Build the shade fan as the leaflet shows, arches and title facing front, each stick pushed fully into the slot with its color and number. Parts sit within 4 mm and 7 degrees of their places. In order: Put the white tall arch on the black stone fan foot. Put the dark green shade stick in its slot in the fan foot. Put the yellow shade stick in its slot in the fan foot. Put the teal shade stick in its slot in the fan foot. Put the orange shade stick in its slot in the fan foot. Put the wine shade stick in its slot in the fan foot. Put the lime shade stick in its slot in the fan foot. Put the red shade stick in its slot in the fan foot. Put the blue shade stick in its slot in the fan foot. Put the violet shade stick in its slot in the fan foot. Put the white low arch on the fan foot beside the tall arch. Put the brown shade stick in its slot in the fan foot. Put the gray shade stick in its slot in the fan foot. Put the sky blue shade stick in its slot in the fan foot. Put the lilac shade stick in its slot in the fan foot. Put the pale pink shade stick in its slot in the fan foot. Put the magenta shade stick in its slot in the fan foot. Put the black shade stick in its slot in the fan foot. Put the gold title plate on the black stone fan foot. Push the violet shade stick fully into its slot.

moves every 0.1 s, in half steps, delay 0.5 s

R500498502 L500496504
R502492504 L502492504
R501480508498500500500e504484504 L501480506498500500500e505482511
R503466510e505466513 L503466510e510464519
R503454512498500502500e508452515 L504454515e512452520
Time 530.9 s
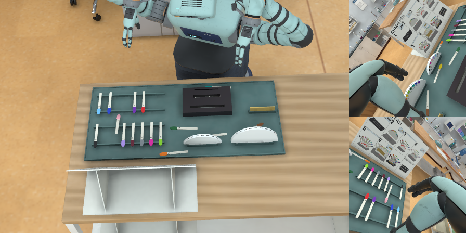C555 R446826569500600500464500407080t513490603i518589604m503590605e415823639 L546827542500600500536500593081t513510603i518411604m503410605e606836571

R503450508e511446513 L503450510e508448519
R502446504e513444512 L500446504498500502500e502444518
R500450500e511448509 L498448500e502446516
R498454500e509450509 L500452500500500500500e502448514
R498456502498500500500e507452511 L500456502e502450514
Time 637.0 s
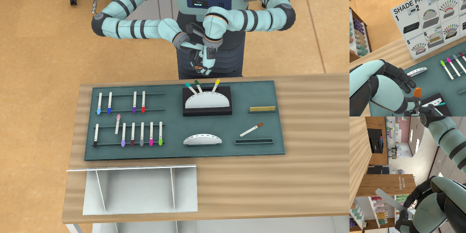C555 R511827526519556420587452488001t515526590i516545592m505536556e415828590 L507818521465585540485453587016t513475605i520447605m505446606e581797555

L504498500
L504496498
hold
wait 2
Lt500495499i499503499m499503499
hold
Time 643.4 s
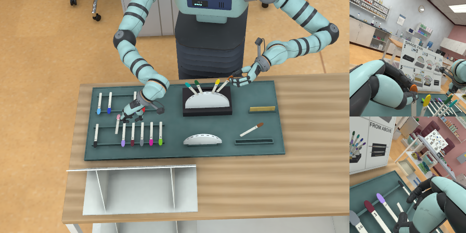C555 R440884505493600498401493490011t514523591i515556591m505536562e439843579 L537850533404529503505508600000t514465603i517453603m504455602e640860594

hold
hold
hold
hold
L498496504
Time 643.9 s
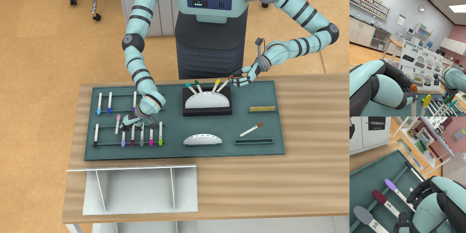C555 R439893505498600500400498500011t514523591i515556591m505536562e443845578 L537850533404529503505508600000t514465603i517453603m504455602e640860594

R497496506
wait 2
R500498504
hold
R499506506500500498500 L498500504496502496500
R499516510 L495502505493504493500
R499518510500500498500 L495504505491504493500
R499516506 L498504504493504493500
R500514504498500498500 L498502504
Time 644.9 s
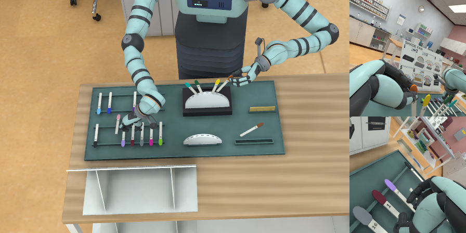C555 R439893505498600500400498500011t514523591i515556591m505536562e443845578 L537850533404528503505508600000t514465603i517453603m504455602e640860594

R500512504 L498500504
L496500504498500500500
L496500502
L496502502
R500498504 L494502501
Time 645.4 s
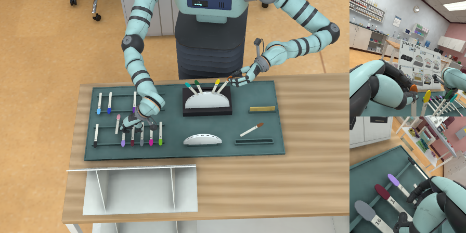C555 R439898506500600500400500500011t514523591i515556591m505536562e443848579 L537852533406534504509513599000t514465603i517453603m504455602e641858593

L494504501
L496504504
L498502504
Ri499500500
R500496504
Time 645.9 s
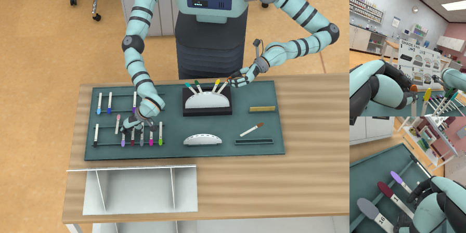C555 R439899506500600500400500500011t514523591i515556591m505536562e443848579 L536853533406534504509514599000t514465603i517453603m504455602e640860593

hold
Rt500503500i500497500
Rt501505500i501495500 L496500502
R500496504 L494506501
Rt500503500i500495500 L494510503
Rt500502500i500495500 L492512503
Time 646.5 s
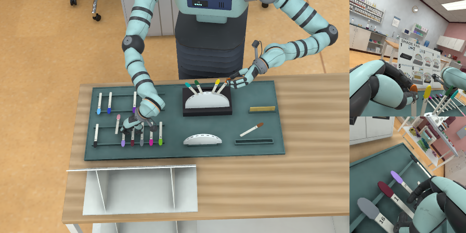C555 R439899506500600500400500500010t514523591i514555592m505536562e443848579 L535855533406534504509514599000t514465603i517453603m504455602e639861593

Ri501495500 L492510503
Rt500502500i501495500 L494506503
Rt500499500i500499500 L496504504
Rt500501498i500498498m500500499 L498502504
Rt500502498m500500497
Rt500504498i500497498
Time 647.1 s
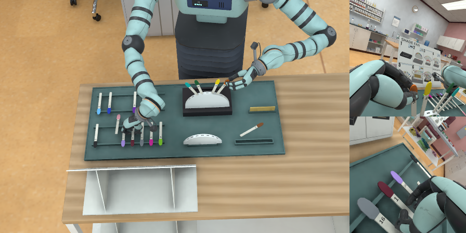C555 R439899506500600500400500500001t515528591i515548592m505536562e443848579 L534858533406534504509514599000t514465603i517453603m504455602e637864594

Rm500500497
Rm500500497
R500496504 Lt500496498i500502499
R498488504m500500498 Lt500499500i500501500m500501500
R498480502 L500498502t500501500i500499500m500499500
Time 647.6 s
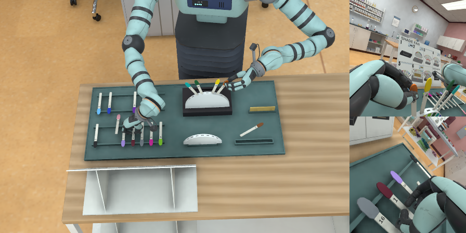C555 R439899506500600500400500500001t515528590i516547591m505536560e443848579 L534859533406534504509514599000t514465603i517453603m504455602e637865594

R498478502 L510494501t500501500i500499500m500498500
R498478504 L522488503t499502500i500498500m500497500
R498474504500498500500 L530484503498500498500t500502500i500498500
R500470504500494498500e490484499 L530478502492500497500m500499500
R508460503501484492500e480480498 L526462501483500494500t499505501i501497501m500498502
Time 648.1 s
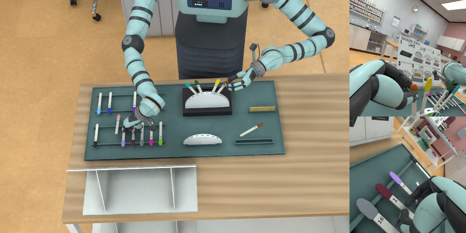C555 R439897506500600500400500500001t514528590i516547591m506536557e442847579 L534859533406534504509514599000t515466603i518452604m504455602e637864594

R518446500501474488500 L520442502473500489500t499506500m501496502
R536432500504466482500 L508420501464498484500t498506501i502498502m501496503
R554422502505460478500 L492404501458498483500i501498501m501496502
R566418506503456478500 L476400501454498483500
R573416509501454476500 L462404500454498481500i501499500
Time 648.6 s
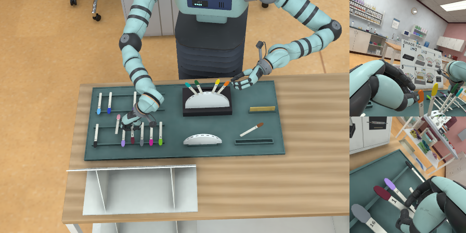C555 R440890506503600500400503493001t514528590i516547591m506536556e438844579 L541854533407537501509520598005t515469604i518450604m504452602e644855596

R577416515501454474500 L444416499454498481500m500499500
R580416521503456474500 L428432498454498483500
R579416531503456474500 L416460496454500483500
R578416541503458474500 L408488497454500481500
R571416551503460474500 L413506500458498483500
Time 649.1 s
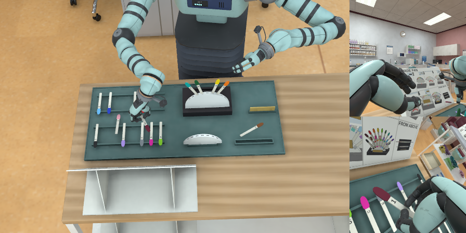C555 R456869506520598507412521456001t514528590i516547591m506536556e434838580 L538830532415550482514555583015t513475605i519447605m505447605e641847587

R562418558503462474500 L425514501463498486500
R554422559505468476500 L443508501473500489500
R548428552505472478500e502476498 L462496500481500492500
R540442537504478482500e511484495 L482494502488500497500
R529458524503486488500
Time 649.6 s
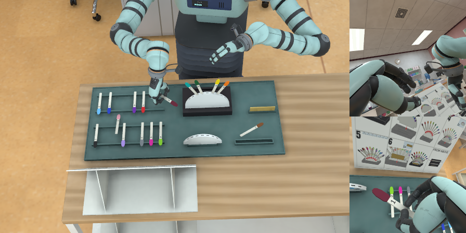C555 R479845518538590522448540425001t514528590i516547591m506536556e433829579 L514822529425551457527582550016t513475605i520447605m505446605e620853569

R517476512503492494500 L500498502500500500500
hold
R500496502
hold
hold
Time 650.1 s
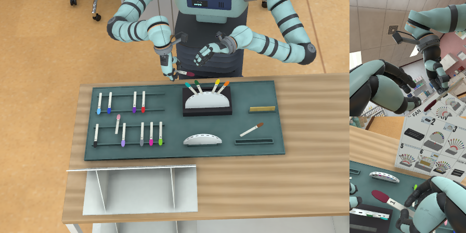C555 R490830528545583532470548417001t514528590i516547591m506536556e433822579 L507823529428548450531586539016t513475605i520447605m505446605e611856565

L500502504499496506500
L497508506501492512500e479542512
L495510507500488516500e470556519
L493512507500486518500
L490510503500488514500
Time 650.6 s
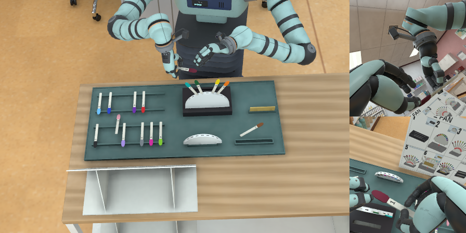C555 R490829528545583533472549417001t514528590i516547591m506536556e433821579 L507823528428548450530587540016t513475605i520447605m505446605e611855565

Rt502503499m500501499 L486510496499492510500
L481510490499496506500
L480508486
hold
L498498500
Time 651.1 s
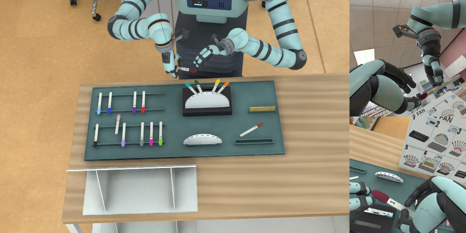C555 R490829528545583533472549417001t514528590i516547591m506536556e433821578 L505826529427538443514589542016t513475605i520447605m505446605e603870570

hold
hold
hold
L500498502
L498500502
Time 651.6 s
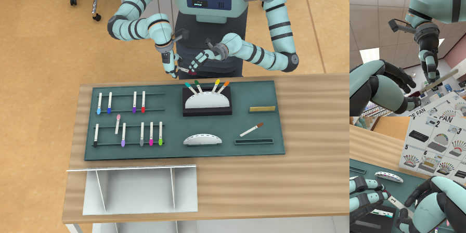C555 R490829528545583533472549417001t516528590i516547591m506537556e433821578 L502828526427537442512590543016t513475605i520447605m505446605e598873571

L496502504
L496500504
hold
hold
hold
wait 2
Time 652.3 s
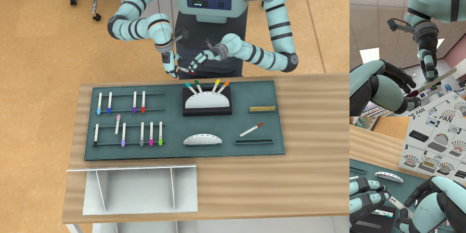C555 R490829528545583533472549417001t516528590i516547591m506537556e433821578 L501828526427537442512590543016t513475605i520447605m505446605e597873571

L502498502
hold
Rt499503499
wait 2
Lt500496500i499503499m499503499
Lt500495499
Lt500495499i499503499m499503499
Lt501494499i499503499m499503499
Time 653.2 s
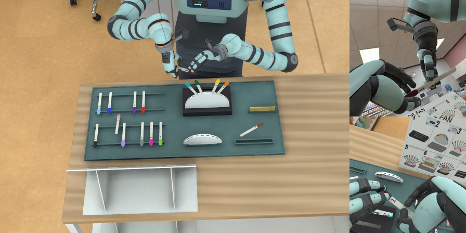C555 R490829528545583533472549417001t515528591i516547591m506537556e433821578 L501829526427537442512590543016t513475605i520447605m505446605e597873571

Li499503499m499503499
Lt501496499i499503499m499503498
Lt501495499i499503499m500503499
Li499503499m500503499
Lt500496499i500503499m500503499
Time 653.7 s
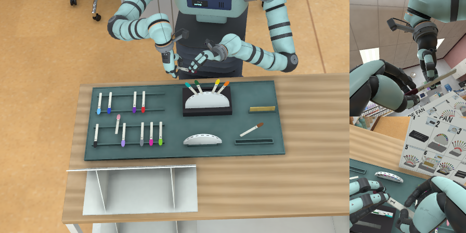C555 R490829528545583533472549417001t515528591i516547591m506537556e433821578 L501829526427537442512590543007t513470604i519450604m504450604e597873571

Lt500495498m500503498
Li500503499
hold
Ri500498500 Lm500502499
Rt500501500i500499500
Rt500499500i500501500
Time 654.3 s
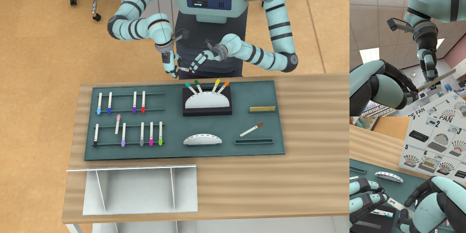C555 R490829528545583533472549417001t515528591i516547591m506537556e433821578 L501829526427537442512590543000t514465603i518453603m503454602e597873571

Rt500498500
Rt500497500i500503500
Rt500497500i500503500
Rt500495500i499507500m500499503
Rt500497500i499506500m500500504
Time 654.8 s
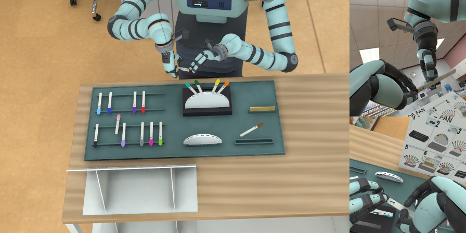C555 R490829528545583533472549417001t515528591i515547592m506537556e433821578 L501829526427537442512590543000t514465603i518453603m503454602e597873571

Rt500499500m500500505
Rm500500504
R500496502
R494486499
R489474495m500500501
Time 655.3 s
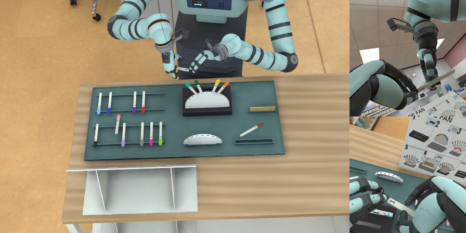C555 R490829528545583533472549417009t515523591i515553592m506537558e433821578 L501829526427537442512590543000t514465603i518453603m503454602e597873571

R489466491498496500500
R493460487494490501500 L504498502
R512448481490478503500 L518502502507498495500
R535438474483468504500 L534506498514494487500
R559432465479460506500 L558504489522488480500
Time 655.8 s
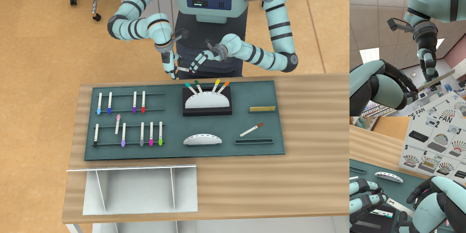C555 R489827527545583533472549417009t515524591i515555592m506537562e433819579 L501829526427537442512590543000t514465603i518453603m503454602e597873571

R575434460477456507500 L575500481529486475500e557440478
R582456453477454507500 L585498476532484471500e567422480
R577488449477454507500 L589498476534482470500
R541536457475454507500 L593502483536482468500
R500578468473454507500 L589512492538484466500
